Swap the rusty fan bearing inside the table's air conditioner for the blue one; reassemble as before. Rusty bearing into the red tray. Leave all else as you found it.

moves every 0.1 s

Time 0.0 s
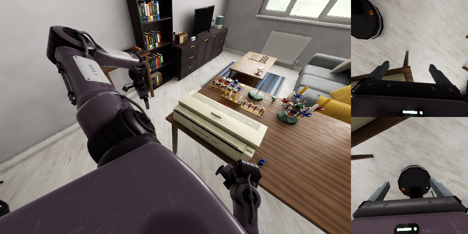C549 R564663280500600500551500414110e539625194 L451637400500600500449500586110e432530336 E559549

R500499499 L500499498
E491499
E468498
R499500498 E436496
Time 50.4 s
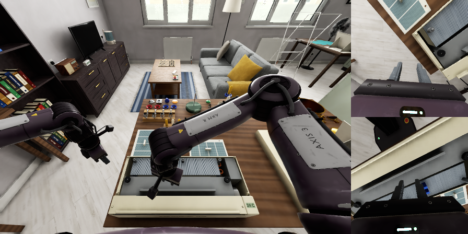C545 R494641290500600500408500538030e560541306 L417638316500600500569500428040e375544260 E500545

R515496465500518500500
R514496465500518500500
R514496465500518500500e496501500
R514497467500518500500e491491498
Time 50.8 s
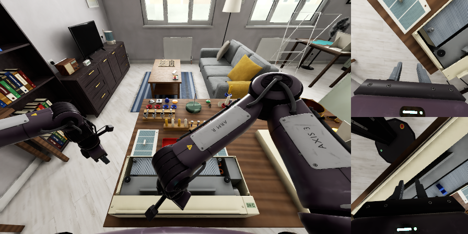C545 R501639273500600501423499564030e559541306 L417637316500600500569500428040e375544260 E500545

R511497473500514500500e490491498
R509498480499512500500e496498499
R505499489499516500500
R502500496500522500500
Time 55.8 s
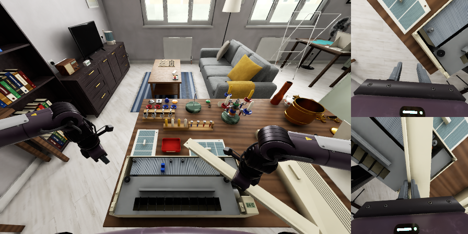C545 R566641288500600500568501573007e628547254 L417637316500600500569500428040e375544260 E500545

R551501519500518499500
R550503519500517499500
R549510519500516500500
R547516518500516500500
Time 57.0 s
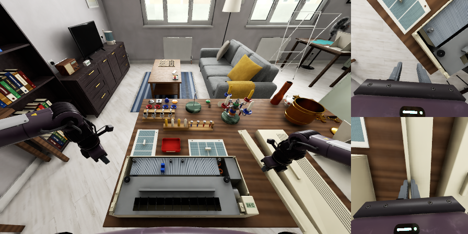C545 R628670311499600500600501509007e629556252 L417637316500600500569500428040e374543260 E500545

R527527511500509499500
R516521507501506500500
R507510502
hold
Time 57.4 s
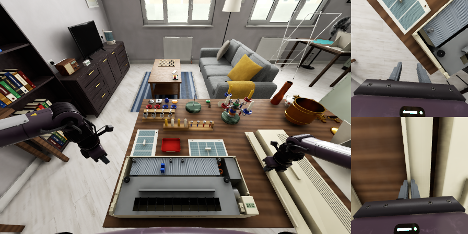C546 R637680314499600500600501499007e626560259 L417637315500600500569500428040e374543260 E500545

R499498499500500499500
hold
hold
hold
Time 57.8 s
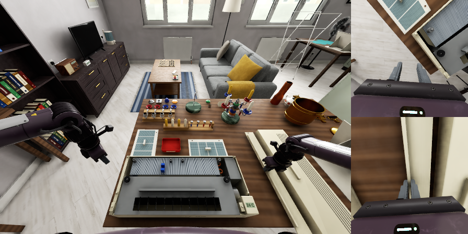C545 R637680315500600500600500499007e626560259 L417637316500600500569500428040e374544260 E500545

hold
hold
R498498499
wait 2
R499498499
hold
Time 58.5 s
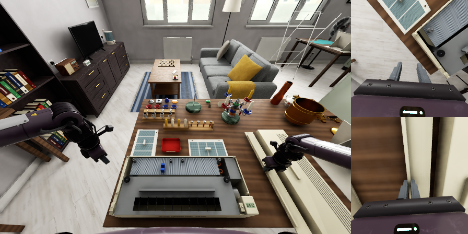C545 R636680315500600500600500499007e626560259 L417637316500600500569500428040e374543260 E500545

hold
R499505499500501500500
R500511498
R500512498
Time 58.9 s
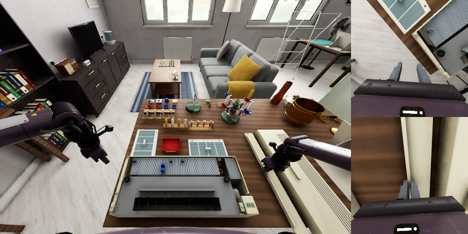C545 R636682314500600500600500498007e626561261 L417637316500600500569500428040e374544260 E500545

R500511499500500500523
R499506499
hold
hold
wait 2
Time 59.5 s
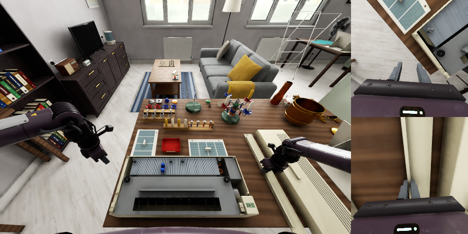C545 R636685314500600499600500498007e625563262 L417637316500600500569500428040e374544260 E500545

hold
hold
hold
hold
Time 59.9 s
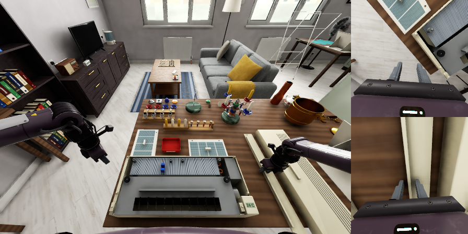C545 R636686314500600499600500498030e625563262 L417637316500600500569500428040e374544260 E500545

hold
hold
R499488499 L508501494
R496476498500499500510 L517503487
R486467495500495500500 L527505480
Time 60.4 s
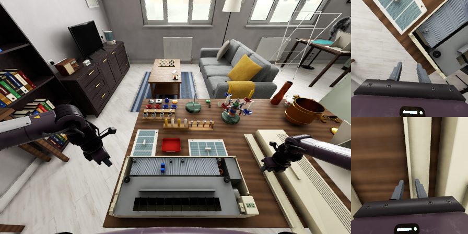C545 R635679314500600499600500500030e626560259 L422638312500600500569500428040e375544261 E500545

R475463492500490500500 L535506474
R465465490500486500500 L538507472
R459470488500484500500 L537507473
R457472488500484500500 L530506479e513495523
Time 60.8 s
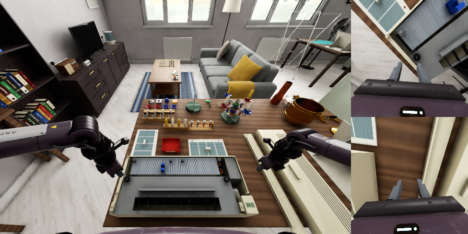C545 R619665310500600500598500521040e630555249 L438641301500600500569500428040e378544268 E500545

R457472487500484500500 L521504485e512495519
R456472487500483500500 L510502492e507499510
R455473487500483500500 L502501496
R454476487500483500500
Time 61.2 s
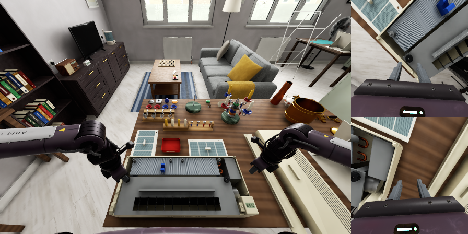C545 R600653305500600501589499545040e631554245 L442642298500600500569500428040e380542272 E500545

R453480486499483500500 L499499499
R453484486499482500500
R453487486500482501500
R453488486500482501500
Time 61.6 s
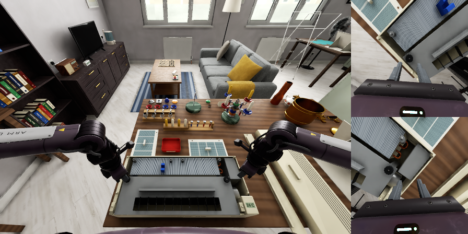C545 R579646300500600501573499568040e630553250 L442642298500600500569500428040e380542272 E500545

R455488487500483500500e490494531 Le501501501
R463490489500486500500e489493529
R474492492499490500500
R487496495499495501500
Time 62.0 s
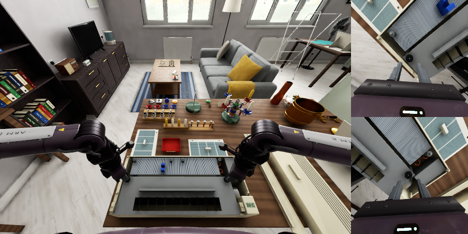C545 R566642296501600500560499580040e626551262 L442642298500600500569500428040e381542272 E500545

hold
hold
R500499499
hold
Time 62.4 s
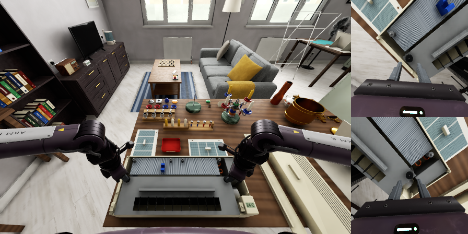C545 R565642296500600500559500581040e626551262 L442642298500600500569500428040e380542272 E500545

hold
hold
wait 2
R500500500
hold
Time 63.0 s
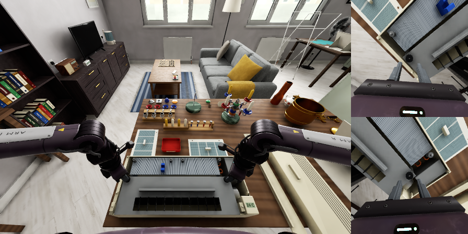C545 R565642296500600500559500581040e626551262 L442642298500600500569500428040e380542272 E500545

R500500499
hold
hold
R500509499 L500509499
R500518499 L500519499
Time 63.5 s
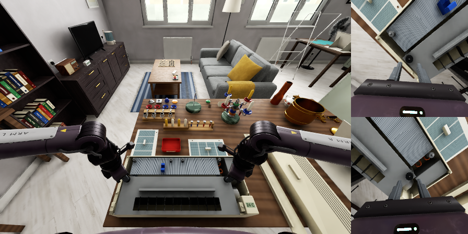C545 R565645296500600500559500581040e626551263 L442645298500600500569500428040e381543273 E500545

R500524499 L500524500500499501500e502516508
R500525499 L500525500e502522507
R500523499 L500524499e501520503
R500519499 L499519499
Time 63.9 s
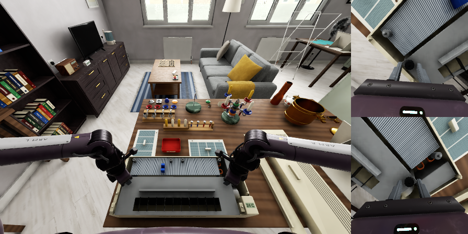C545 R565656296500600499559501581040e624555265 L442656298499600500570500428040e382551275 E500545

R500510499501500500500 L499509499
hold
hold
R500499499500500500460 L500500499500500500460
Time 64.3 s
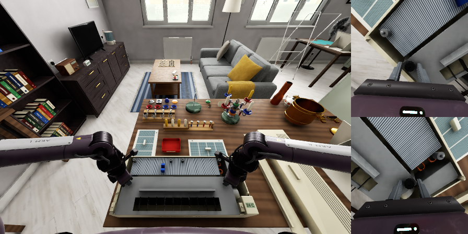C545 R565658296500600500559500581040e624556266 L442658298499600500570500428040e382553275 E500545

L500500499
hold
hold
hold
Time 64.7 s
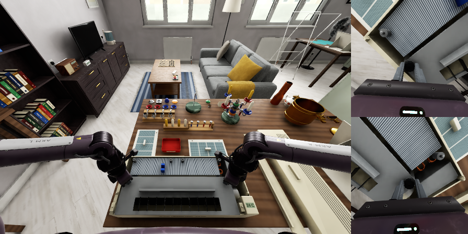C545 R565658296500600500559500581026e624556266 L442658298499600500570500428026e382553275 E500545

hold
hold
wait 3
R501499499500478499500 L500499499501480500500
R501499499500456500500 L500499499501460500500
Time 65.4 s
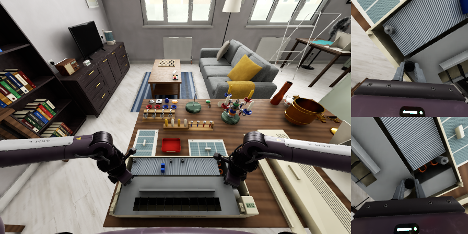C545 R565658296500600500539500592025e624556266 L442658298500600500583500444026e382553275 E500545

R501499500501448500500 L500499499501452500500
R501499500501448500500e498495504 L500499499501452500500e500501499
R501499500500448500500 L500499500501452500500
R501499500501448500500 L500499500500452500500
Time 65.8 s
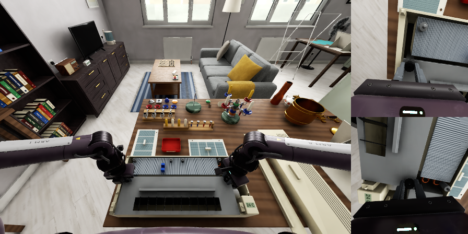C545 R565657296500600500472500596025e624554267 L442657298500600500600500505026e381554275 E500545

R501499500501447500500 L500499500500452500500
R501499500501447500500e499494505 L499499500501452500500
R500499500501448500500 L499499499501452500500e501501499
R500499500501448500500e499496503 L499499499500452500500
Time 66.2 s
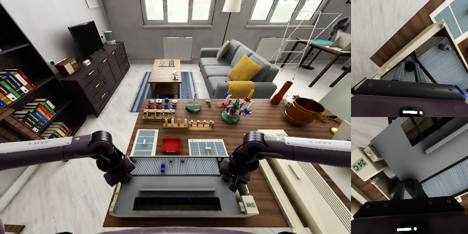C545 R565657296500600500408500539025e623552268 L442658298500600500565500576026e381556273 E500545

R500499500501447500500e501505499 L499499499500451500500e500501499
R500499500501447500500 L499499499501451500500
R500499500501448500500 L499499499501452500500
R500499500501448500500 L499499499500452500500
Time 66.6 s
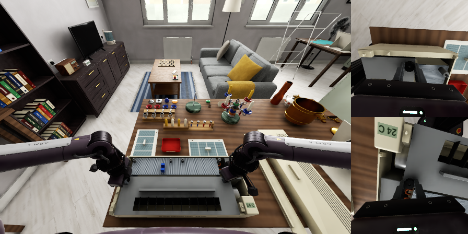C545 R565657296500600500408500462025e623552267 L442657298500600500497500600026e380557272 E500545

R500499500500448500500 L499499499500452500500
R500499500500448500500e500502500 L499499499500452500500e501502500
R500499500500448500500 L499499499500452500500
R499499500500448500500 L499498499500452501500
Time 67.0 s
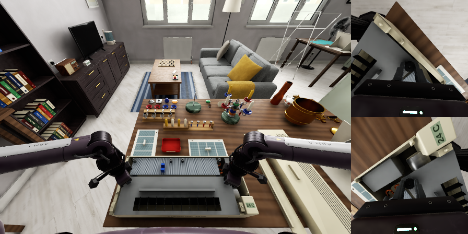C545 R565657296500600500453500412025e623553267 L442657298500600500438500578026e380559272 E500545

R499499500500448500500 L499498499500452501500
R499499500500448500500 L499498499500451500500e501499501
R499499500500448500500 L499498499500452500500
R499499500500451500515 L499498499500455500514
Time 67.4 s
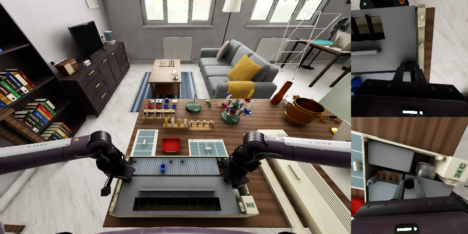C545 R565657296500600500530500404025e623552268 L442657298500600500401500517026e380559271 E500545

R499499500500470500500e497495504 L500498499500472500500
R499499499500489500500
L500498498500499500500
hold
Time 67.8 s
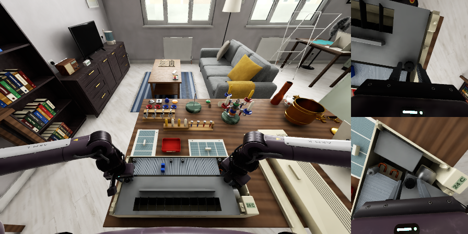C545 R565657296500600500554500416040e623551268 L442657298500600500400500492040e380560271 E500545

L500500499
R500500499500504500500 L500500500500504500500
R500500500500522500500 L500500499500522500500
R500499500500540500500 L500499499500541500500
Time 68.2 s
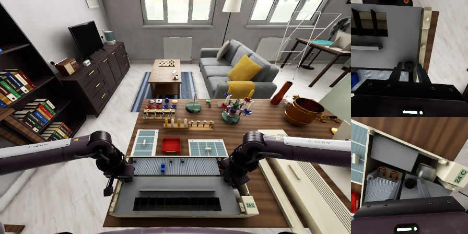C545 R565657296500600500534500406040e623551268 L442657298500600500401500515040e380560271 E500545

R500499499500549500500 L500499499500550500500
R501499498501551500500 L500499499500552500500e502496504
R501499499501551500500 L500500499500552500500
R500500499500551501500e500502499 L500500499501552500500
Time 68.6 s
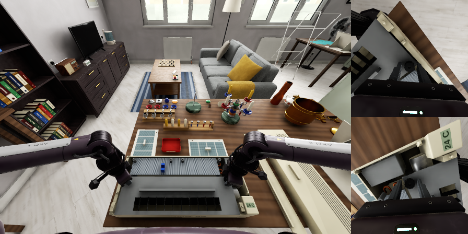C545 R565657296500600500468501405040e623553267 L442657298500600500433500574040e380559272 E500545

R499500499500551501500 L500500499501552500500
R500500498500551500500 L500499499500552500500
R500499499500551500500 L500499499500552501500e502496505
R500499500500551500500 L500499499500552501500
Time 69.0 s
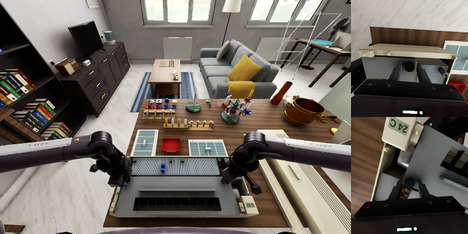C545 R565657296500600500407500464040e624555266 L442657298500600500515500599040e380558272 E500545

R500500499500551500500e499501502 L500500499500552500500
R500500499500551500500 L500500499500552500500e500495503
R500499499500551500500 L500499499500552500500
R500499499500551500500 L500499499500552500500
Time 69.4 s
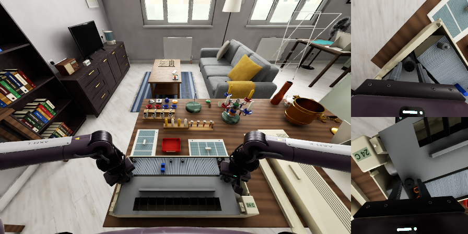C545 R565657296500600500408500539040e624555265 L442657298500600500581500559040e381555274 E500545

R500499499500551500500 L500500498500552500500
R500499499500551500500 L499499499500552500500e502494503
R500500499500550500500 L500499499500552500500
R500500499500550500500 L500500500500552500500
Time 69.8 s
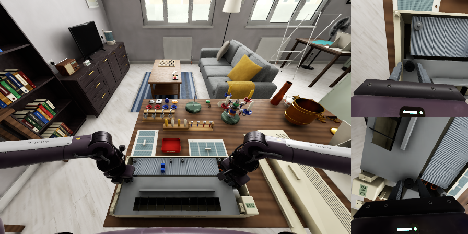C545 R565658296500600500461500592040e624557265 L442658298500600500599500484040e381554274 E500545

R500500499500551500500e500501501 L500500499500552500500
R500499499500551500500 L500499499500552500500
R500499499500551500500 L500499499500552500500e502495504
R500499499500551500500 L500499499500552500500
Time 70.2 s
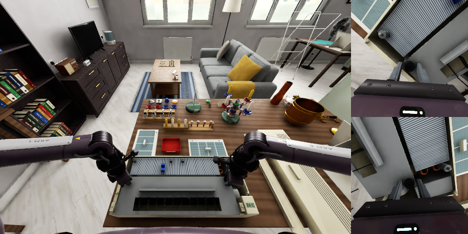C545 R565657296500600500537500593040e625558264 L442657298500600500558500419040e382553275 E500545

R500499499500551500500 L500499499500552500500
R500500499500551500500 L500500499500552500500
R500500499500551500500e499500502 L500500499500552500500
R500500499500551500500 L500499499500551500500e500500502
